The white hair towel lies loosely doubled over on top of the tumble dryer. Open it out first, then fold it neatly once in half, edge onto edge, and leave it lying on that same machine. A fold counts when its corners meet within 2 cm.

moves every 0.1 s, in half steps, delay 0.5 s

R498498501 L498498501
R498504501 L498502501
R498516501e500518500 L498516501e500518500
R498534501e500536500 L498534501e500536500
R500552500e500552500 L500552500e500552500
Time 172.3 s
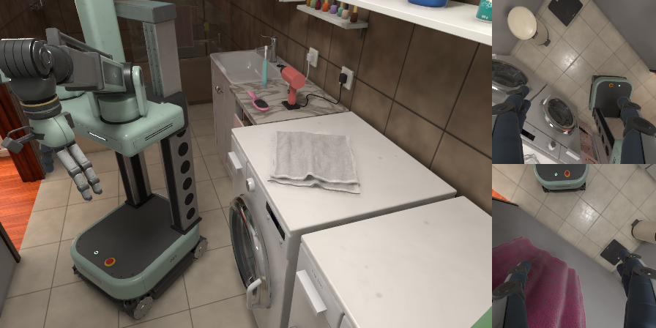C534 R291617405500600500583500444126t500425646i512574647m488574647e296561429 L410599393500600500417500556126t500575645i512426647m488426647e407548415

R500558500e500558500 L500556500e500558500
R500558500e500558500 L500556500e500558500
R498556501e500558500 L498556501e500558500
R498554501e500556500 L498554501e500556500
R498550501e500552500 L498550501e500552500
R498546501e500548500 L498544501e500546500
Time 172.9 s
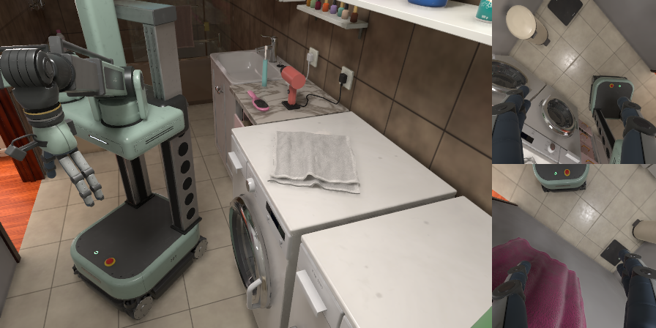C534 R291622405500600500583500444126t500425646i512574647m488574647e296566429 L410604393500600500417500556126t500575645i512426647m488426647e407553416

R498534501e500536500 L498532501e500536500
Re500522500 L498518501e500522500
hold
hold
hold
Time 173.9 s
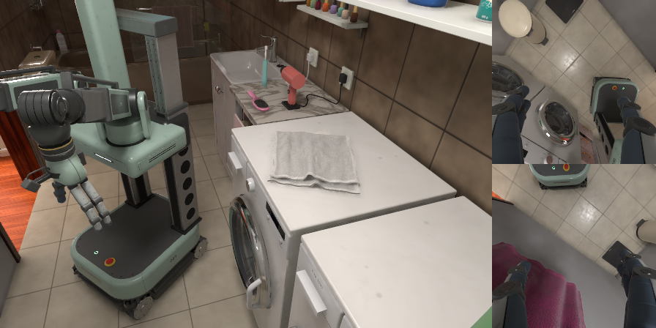C534 R291639405500600500583500444126t500425646i512574647m488574647e296583429 L410621393500600500417500556126t500575645i512426647m488426647e407570415

L594496546492464496500t500493500i500511500m500511500
L607496553489460496500t500494500i500511500m500511500
L617496558488458494500t500494500i500512500m500512500
L620496559488456494500t500493500i500512500m500512500
L622496559491456495500t500493500i500512500m500512500
L621494558491454495500t500492500i500505500m500505500
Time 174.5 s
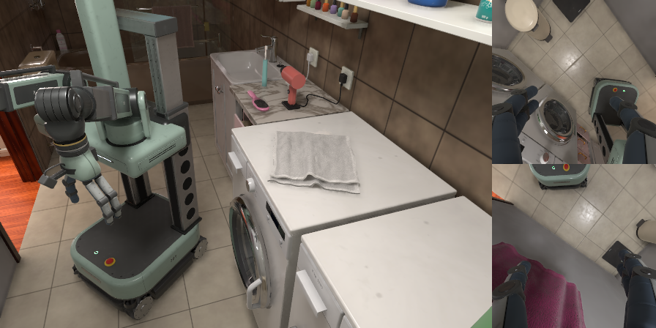C534 R291639405500600500583500444126t500425646i512574647m488574647e296583429 L417621396501600498412502548106t500562646i512440647m488440647e413570420

L622494559488456494500t500491500i500505500m500505500
L621494558488456494500t500491500
L622496559488456494500t500496500i500501500m500501500
L621496558491454495500t500494499i500508499m500508499
L620494559491454495500t500496500i500501500m500501500
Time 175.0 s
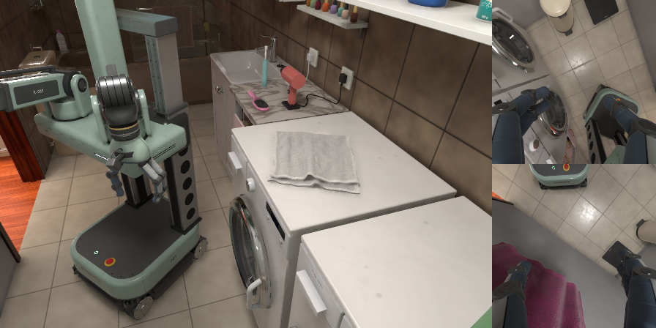C534 R291639405500600500583500444126t500425646i512574647m488574647e296583429 L442620407505599491402507519079t500553646i512457647m488457647e430570434

L620494559489454493500t500490499i500508499m500508499
L620494559488456494500t500498500i500498500m500498500
L621496558488456494500
L621496558488456494500
L621496558489454493500
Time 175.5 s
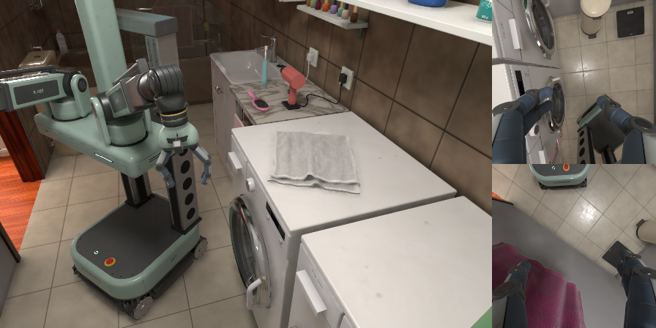C534 R291639405500600500583500444126t500425646i512574647m488574647e296583429 L468620419512598485402510485064t500543646i512462647m488462647e448571447

L620494559491454495500
L621494558491454495500
L621494558488456494500
L621494558488456494500
L620496559488456494500
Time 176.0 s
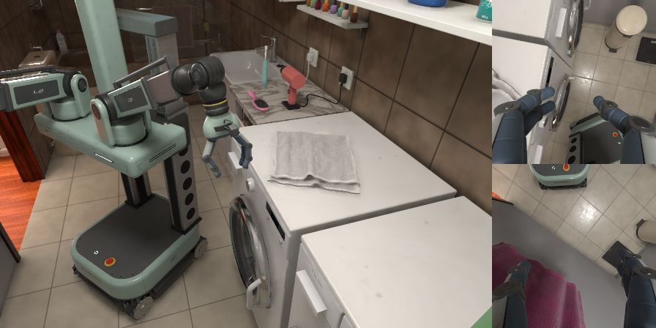C534 R291639405500600500583500444126t500425646i512574647m488574647e296583429 L495619431521596482412510453058t500538645i512463646m488463646e465571457

L620494556491456495500
L620494556491456495500
L616494554491456495500
L609496552491458495500
L595496547491464495500
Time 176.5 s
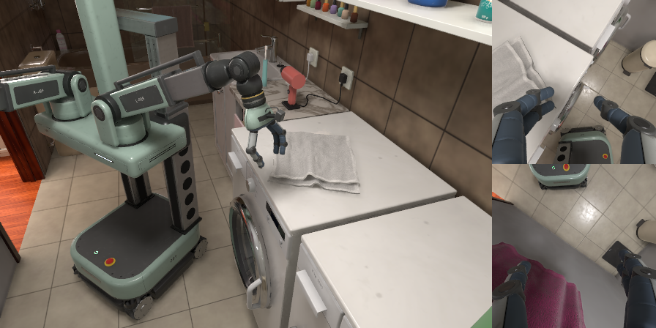C534 R291639405500600500583500444126t500425646i512574647m488574647e296583429 L524618445530594483435507424059t500538645i512463646m488463646e487571468

L574494536492472496500
L554496527495480497500
L530496515498488497500
L513498507
hold
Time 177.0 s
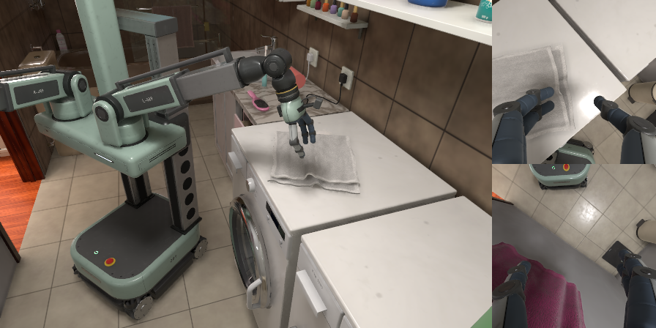C534 R291639405500600500583500444126t500425646i512574647m488574647e296583429 L547618455537592487460503408059t500538645i512463646m488463646e502570473

hold
hold
L497496500
hold
L497494500
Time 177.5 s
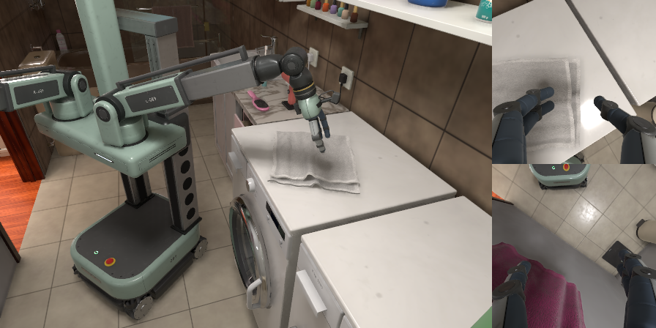C534 R291639405500600500583500444126t500425646i512574647m488574647e296583429 L558618461541591489474500403059t500538645i512463646m488463646e511570476

L494492499
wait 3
L506506498500496497500t500498500i500502500m500502500
L517518492502492493500t500488500i500512500m500512500
L532536485505486486500
L542550480508482481500t500492500i500507500m500507500
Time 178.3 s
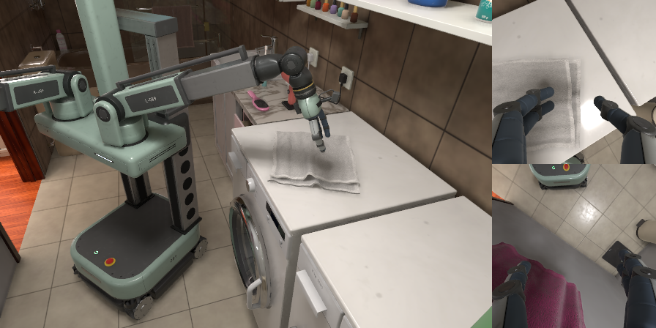C534 R291639405500600500583500444126t500425646i512574647m488574647e296583429 L558617461541591489474500403059t500538645i512463646m488463646e511570476

L554562475510478477500t500492498i500506499m500506499
L563572471512476473500t500497500i500503500m500503500
L569578469512474470500t500489497i500508498m500508498
L569578469512474470500t500500501i500502501m500502501
L565574469511474471500t500490497i500507498m500507498
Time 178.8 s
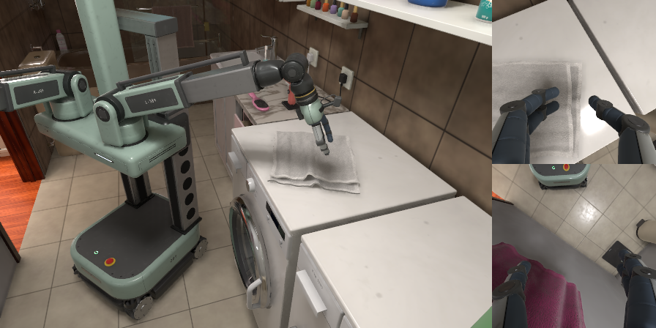C534 R291639405500600500583500444126t500425646i512574647m488574647e296583429 L562621459545589493479503402040t500529645i512472646m488472646e512573473

L557566473510478474500t500504502i500498501m500498501
L545552480507482479500
L532536485506486485500
L517518492
L508506497
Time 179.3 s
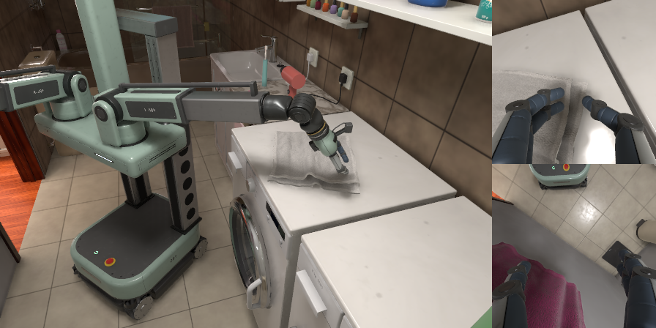C534 R291639405500600500583500444126t500425646i512574647m488574647e296583429 L576637454561578510499514401027t500521644i512478646m488478646e516591460

Lt500501500
hold
hold
hold
hold
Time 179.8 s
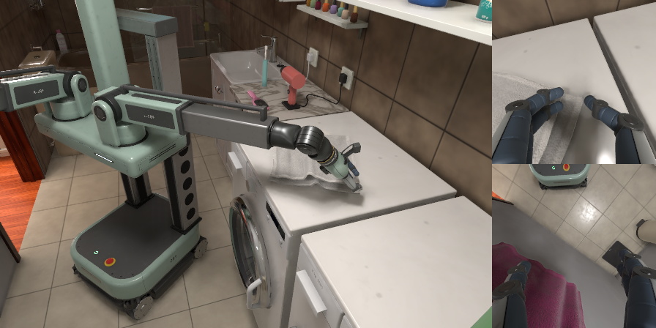C534 R291639405500600500583500444126t500425646i512574647m488574647e296583429 L585646450568570521512518402031t500524646i512476646m488476646e521605449

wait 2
L498502504
L498508504
L497516502
L497522502
L497524502
L497522502
L497516502
L497510502
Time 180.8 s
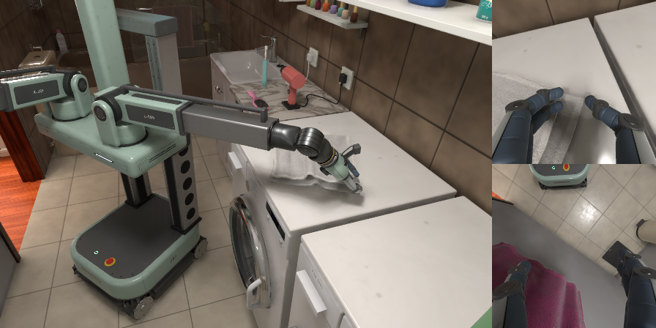C534 R291639405500600500583500444126t500425646i512574647m488574647e296583429 L585648450568570522512518402032t500525646i512476646m488476646e521606449

L497506500
hold
hold
hold
L498498501t500495500i500504500m500504500
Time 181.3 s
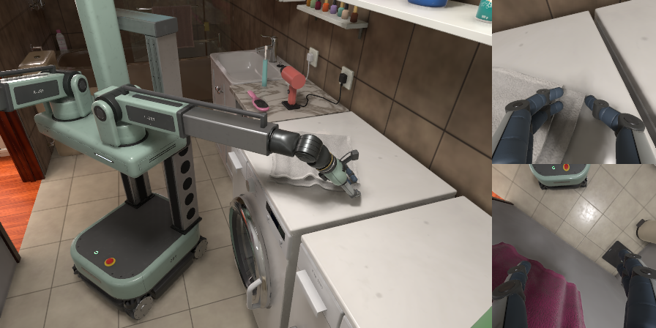C534 R291639405500600500583500444126t500425646i512574647m488574647e296583429 L585653451568570522512518402032t500525646i512476646m488476646e521610450

hold
Lt500495500i500504500
Lt500495500i500504500m500505500
Lt500495500i500504500
Lt500495500i500504500m500505500
Lt500495500i500504500m500505500
Lt500495500i500504500m500506500
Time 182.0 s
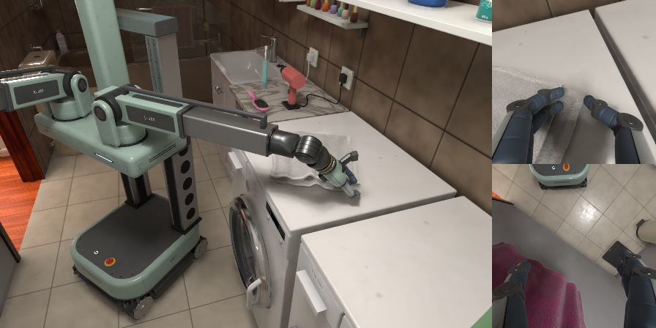C534 R291639405500600500583500444126t500425646i512574647m488574647e296583429 L585653451568570522512518402027t500522645i512479646m488477646e521611450

Lt500495500i500504500
Lt500495500i500504500m500506499
Lt500495500i500504500m500507499
Lt500495500i500504500m500507499
Lt500495500i500504500
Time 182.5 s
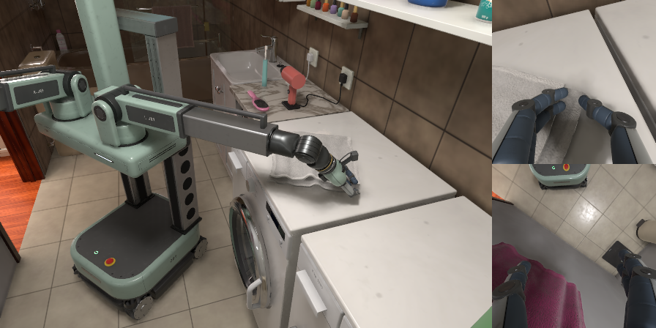C534 R291639405500600500583500444126t500425646i512574647m488574647e296583429 L585653451568570522512518402015t500514645i512484646m488481647e521611450

Lt500495500i500504500m500506499
Lt500495500i500505500m500507499
Li500499500
hold
Lt500488494i500509496m500510496
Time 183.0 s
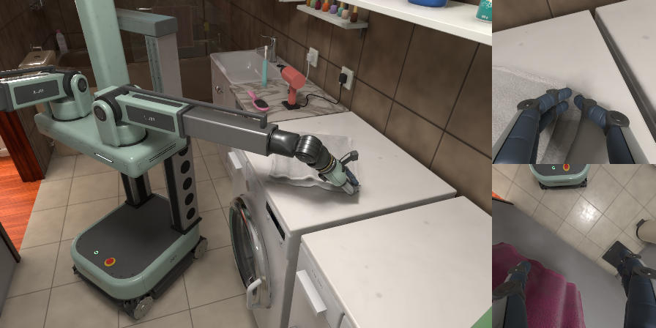C534 R291639405500600500583500444126t500425646i512574647m488574647e296583429 L585653451568570522512518402004t500508646i512489646m488485647e521611450

Lt500477485i500520491m500519491
Lt500470478i500527486m500526486
Lt500473479
Lt500476481m500522488
Lt500478483
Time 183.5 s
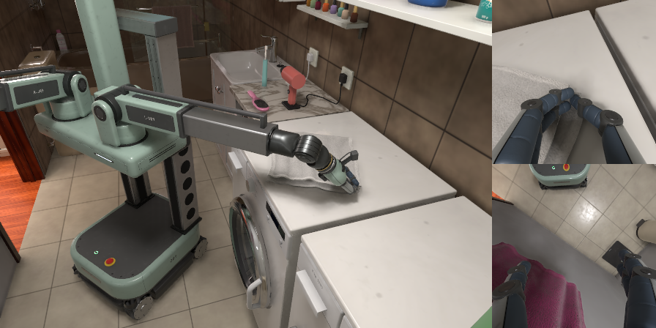C534 R291639405500600500583500444126t500425646i512574647m488574647e296583429 L585653451568570522512518402000t500502646i512491647m488489647e521611450

hold
Lm500520489
hold
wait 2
L498496497
L499490496
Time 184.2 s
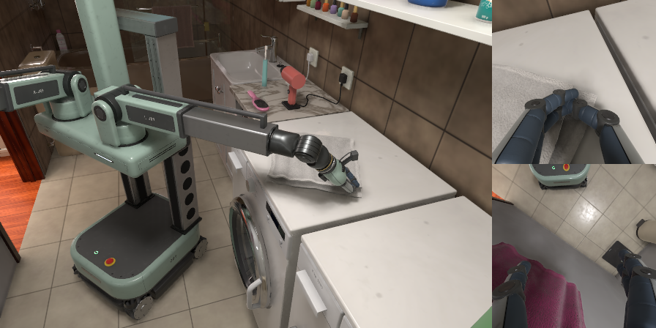C534 R291639405500600500583500444126t500425646i512574647m488574647e296583429 L585653451568570522512518402000t500494641i512499644m488495644e521611450

L501482492
L503474490
L503470490
L503470490
L503472490
L501478492
L499486496t500496496i500508497m500507497
Lt500500498i500504499m500504499
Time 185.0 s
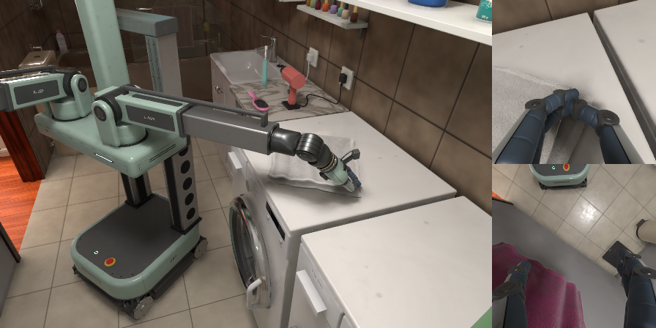C534 R291639405500600500583500444126t500425646i512574647m488574647e296583429 L585650449568570522512518402000t500494641i512499644m488495644e521609449

Lt500502499i500502500m500501500
Lt500502499i500501500m500501500
Lt500506501i500496501m500496501
hold
Lt500508502i500493502m500494502
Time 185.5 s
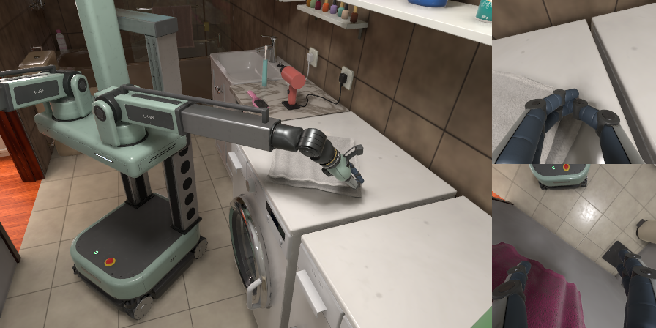C534 R291639405500600500583500444126t500425646i512574647m488574647e296583429 L586646448568570522512518402000t500497642i512499645m488495645e522605447

L497498500t500518503i500484503m500487502
L496500501502502499500t500528503i500477503m500480502
L494502499503504500500t500529503i500477503m500481501
L493504498503504500500i500482501
L493506498503504500500t500508501i500490500
L493510498504504499500i500495499m500498499
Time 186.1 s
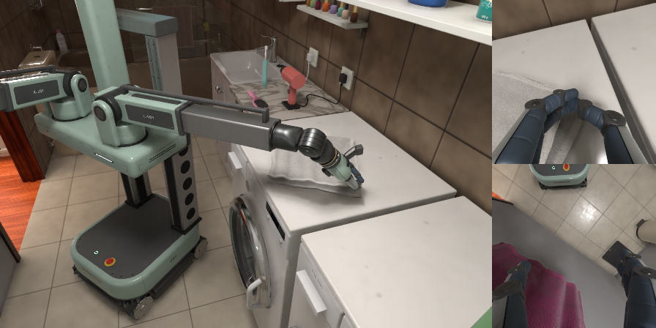C534 R291639405500600500583500444126t500425646i512574647m488574647e296583429 L586646448568570522512518402000t500500641i512498645m488493645e522605447

L494512499
L494514499t500499500i500500499
L497516500
L497516500t500499500
L498516501
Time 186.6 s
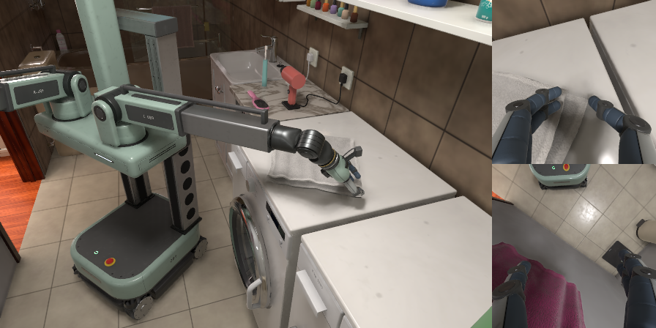C534 R291639405500600500583500444126t500425646i512574647m488574647e296583429 L585648447569570521510520402042t500531645i512472648m488471648e521606447

L498514501t500499500i500501500m500501500
L498510501
L498506501
L498506501501500502500
hold
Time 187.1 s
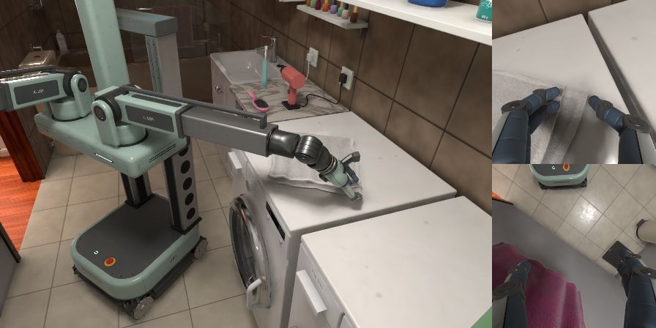C534 R291639405500600500583500444126t500425646i512574647m488574647e296583429 L584652447569569521509521403042t500530645i512471647m488471647e520610447

Lt500499501
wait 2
R500498500 L498504501t500495500i500505500m500505500
L498502501
L500502503506500501500t500495500i500505500m500505500
L498500501508500501500t500495500i500505500m500506500
L498500501511500501500t500495500i500505500m500506500
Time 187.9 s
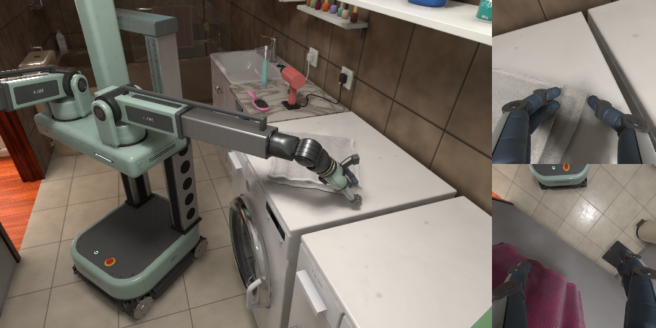C534 R291639405500600500583500444126t500425646i512574647m488574647e296583429 L584653447569569521509521403040t500529646i512472647m488471647e520611447

L498500501511500501500t500495500i500505500m500506500
L500500500512500503500t500495500i500505500m500506499
L499500498514500502500t500495500i500505500m500507499
L497500500514500502500t500495500i500505500m500507499
L497500500513500500500t500496500i500506500
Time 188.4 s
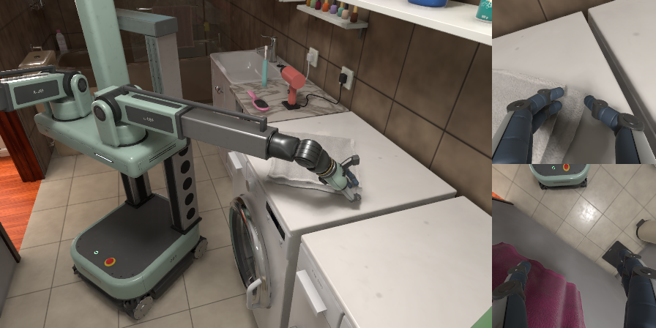C534 R291639405500600500583500444126t500425646i512574647m488574647e296583429 L584653447569568523509524403030t500523645i512478647m488475647e520611446

L496500501510500500500t500496500i500506500m500506500
Lt500496500i500506500m500506500
L496498501506500501500t500496501i500506500
L497498500t500496500i500506499m500507499
Lt500495500i500506500m500508499
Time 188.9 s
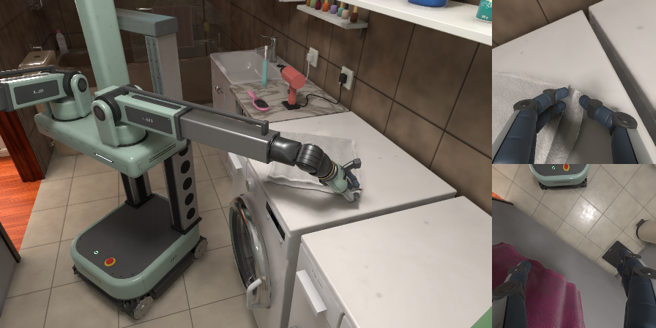C534 R291639405500600500583500444126t500425646i512574647m488574647e296583429 L584653447568567529508533406015t500515645i512485647m488481647e521612443

Lt500494500i500506500
Li500505500m500505499
Lt500494499i500506499m500502498
Lt500497498i500504498m500505498
Lt500485492i500513493m500515494
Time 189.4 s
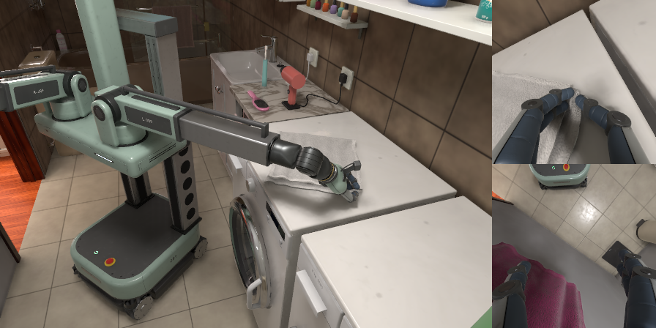C534 R291639405500600500583500444126t500425646i512574647m488574647e296583429 L584653447568565532508537408004t500510646i512493647m488485648e521613441

Lt500475485i500522488m500524490
Lt500468478i500527483m500530485
Lt500472480i500522487
Li500521487
hold
L499496498
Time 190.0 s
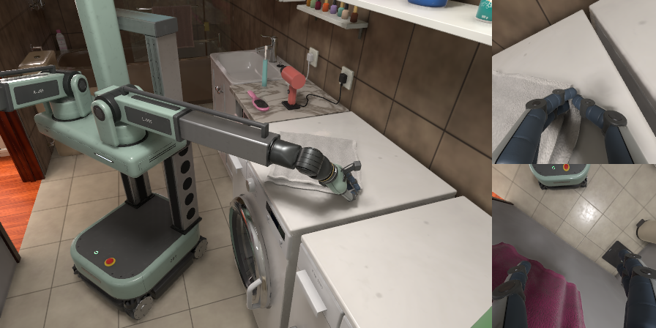C534 R291639405500600500583500444126t500425646i512574647m488574647e296583429 L584653447568565533508537408000t500504645i512499646m488487647e521613441

L498492497
L498490497
Li500519488
hold
Lm500528486
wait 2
L500492500498504497500
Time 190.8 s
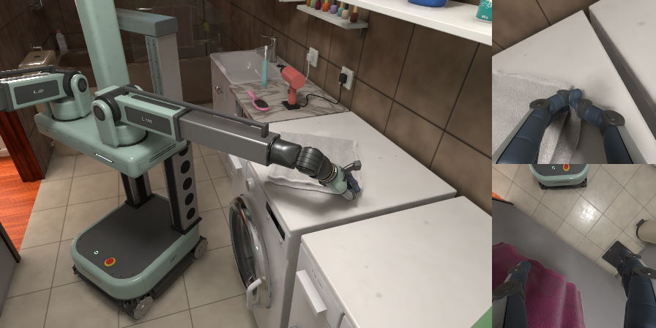C534 R291639405500600500583500444126t500425646i512574647m488574647e296583429 L584653447568565533508537408000t500501644i512503644m488488647e521613441

L500488497493506495500
L502480496488510491500
L504476492483514488500
L506472488480518485500
L509472483481522482500
L515474473481524482500
L520480467484526482500
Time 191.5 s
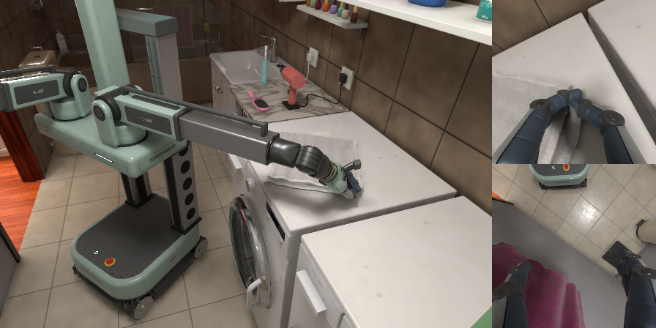C534 R291639405500600500583500444126t500425646i512574647m488574647e296583429 L584652447570565531507536407000t500501644i512504644m488488647e520612441

L524486459486528483500
L525490455490528480500
L526494452491528482500
L527496451492528483500
L527500453492526483500
